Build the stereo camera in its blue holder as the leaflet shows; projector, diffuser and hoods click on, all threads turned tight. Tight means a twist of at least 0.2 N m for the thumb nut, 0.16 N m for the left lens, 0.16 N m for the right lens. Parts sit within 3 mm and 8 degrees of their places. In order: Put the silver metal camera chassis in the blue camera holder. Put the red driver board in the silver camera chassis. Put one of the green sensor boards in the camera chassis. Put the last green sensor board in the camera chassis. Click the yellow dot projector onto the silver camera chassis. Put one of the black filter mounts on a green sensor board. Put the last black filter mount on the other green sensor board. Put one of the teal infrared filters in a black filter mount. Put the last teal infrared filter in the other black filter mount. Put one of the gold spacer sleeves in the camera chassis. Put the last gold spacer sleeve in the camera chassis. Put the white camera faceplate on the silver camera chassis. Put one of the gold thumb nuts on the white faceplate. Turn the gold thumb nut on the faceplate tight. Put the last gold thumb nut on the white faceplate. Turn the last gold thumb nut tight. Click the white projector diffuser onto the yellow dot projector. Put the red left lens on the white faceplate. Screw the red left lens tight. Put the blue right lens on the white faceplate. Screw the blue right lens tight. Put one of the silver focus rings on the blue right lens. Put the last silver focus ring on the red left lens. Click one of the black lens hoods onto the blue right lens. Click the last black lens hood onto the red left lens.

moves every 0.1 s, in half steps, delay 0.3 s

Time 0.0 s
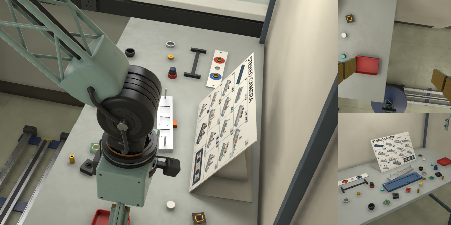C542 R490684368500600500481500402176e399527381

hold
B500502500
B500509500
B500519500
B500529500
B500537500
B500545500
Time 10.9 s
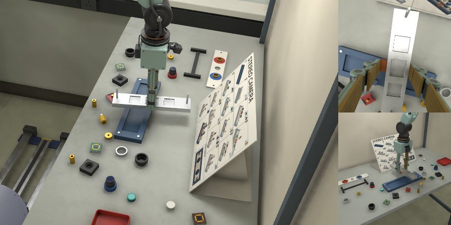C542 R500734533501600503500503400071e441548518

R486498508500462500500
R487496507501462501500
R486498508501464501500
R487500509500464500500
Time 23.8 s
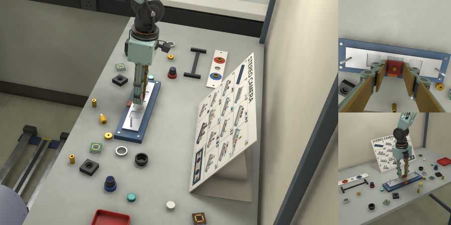C542 R489739541496600496482495402043e440550528

R501506499
R503512494499502501500
R502514496
R500510497500500500500
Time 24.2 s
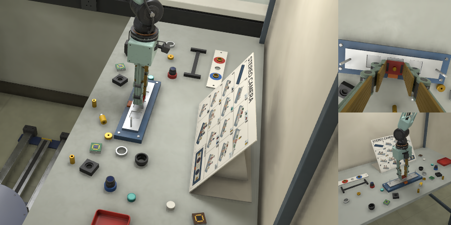C542 R490740541497600496481495402043e440550528

R500508500
R500506500
R499504501
R497502503
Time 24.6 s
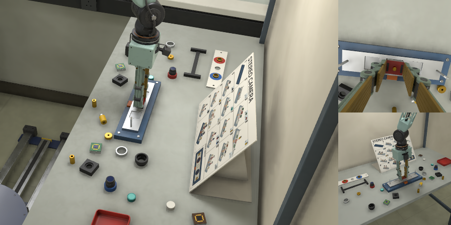C542 R490742540496600495481495402043e442552528

R497502506
hold
R499504501503500503500
R501504499507500505500
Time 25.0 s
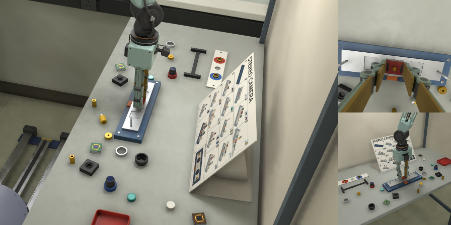C542 R490743540497600496481495402043e442553529

R502504496510500505500
R502504496510500505500
hold
R501502499
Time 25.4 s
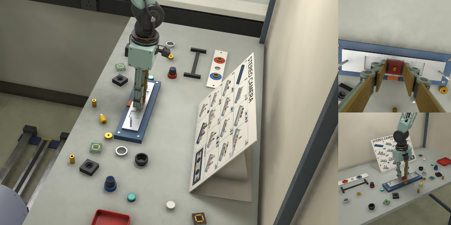C542 R490743541496600496481495402043e443553528

R501502499500500500500
hold
hold
R500502500500500500510
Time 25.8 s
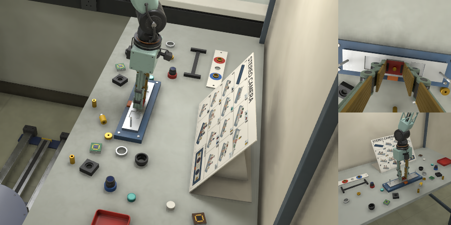C542 R490744540493600501481500402043e444554525

hold
R500500500
hold
hold
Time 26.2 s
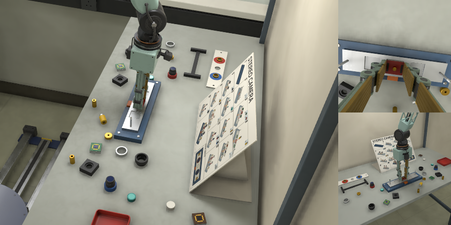C542 R490744540493600501481500402043e444554525

hold
R500490500
R499476499
R493452490500498500500
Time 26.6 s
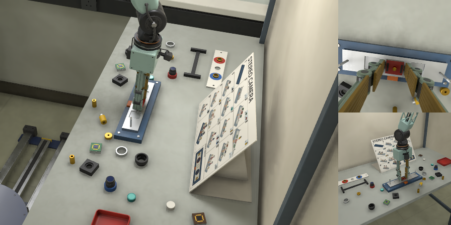C542 R490744540493600501481500402053e444554525

R485438475501496501500
R470444449500496503500
R455464427501494504500
R446482414500494506500
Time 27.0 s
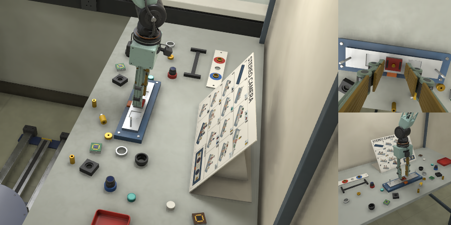C542 R489737539493600501482500402053e441550524

R441492410500494506500
R441498410498492504500
R443500411497492506500
R443502411497494506500
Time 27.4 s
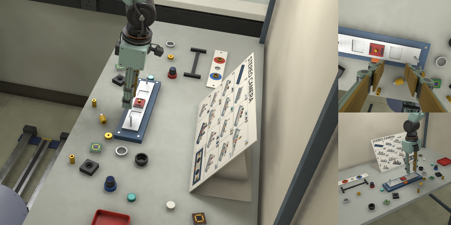C542 R480730524492600502486501401053e434541514

R443506411497494506500
R443518411498492507500
R448530420497492506500
R462544438497494506500
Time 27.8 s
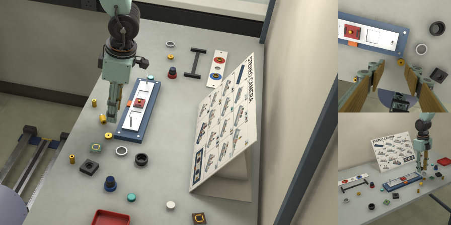C542 R468730505490599502491501400053e431537502

R472550461496496504500
R487544480496496504500
R493530493
R499514499
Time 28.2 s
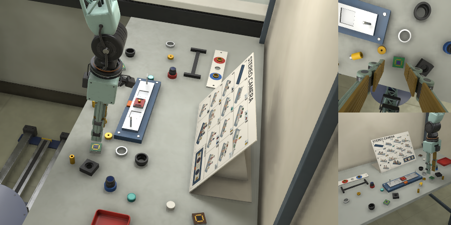C542 R459735491488599503495502400053e434539490

hold
hold
hold
R500510500
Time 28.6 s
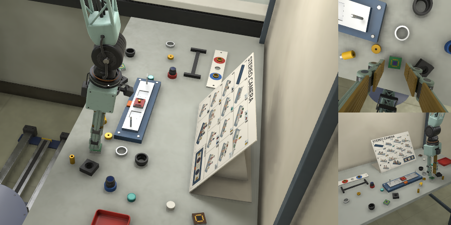C542 R457742489486599501497500400053e439544489

R500520500
R500530500
R500532500500502500500
R500528500
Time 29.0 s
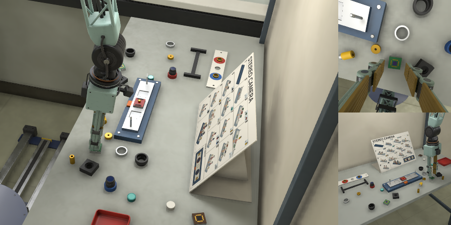C542 R457743489486599500497500400053e440545489

R500520500
R500508500
hold
hold
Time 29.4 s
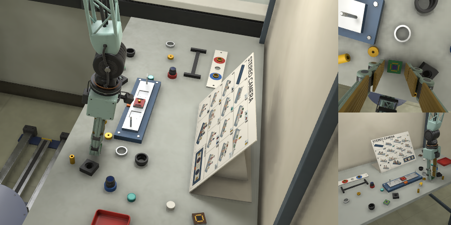C542 R457750489485599501496500400053e445550489

R499500501500500500460
R500500500500500500460
R500500500500500500460
R500500500500500500460
R500500500500500500490
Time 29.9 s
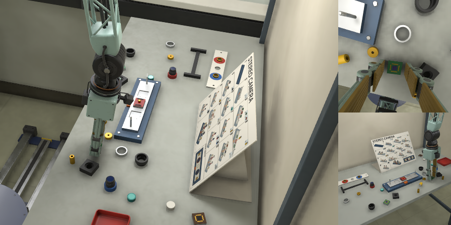C542 R457750489486599501496500400052e446551489

R500500500500500500490
R500500500500500500490
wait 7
R500488500
R500474500
R504446504499502499500
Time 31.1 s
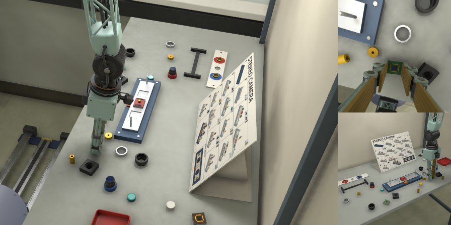C542 R457750489486599501496500400035e446551489

R511424512499506499500
R523410531497506500500
R539416548497506500500
R555438569497508500500
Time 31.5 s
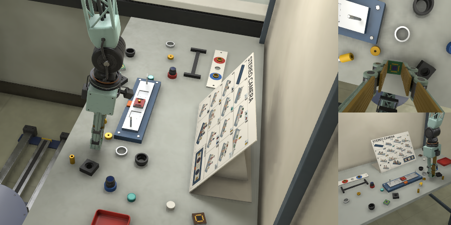C542 R458745489487599500496500400035e441546489

R565462579497508500500
R571486586499506499500
R571500589500506497500
R570518588502508496500
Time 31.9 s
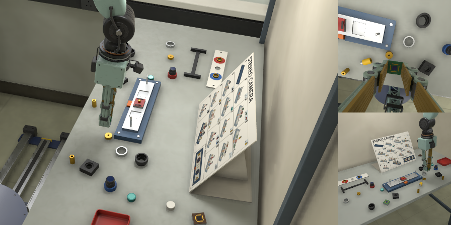C542 R466727500488599498489497401035e429535497

R567534582502508496500
R552552566502506496500
R536560545500506494500
R517552522
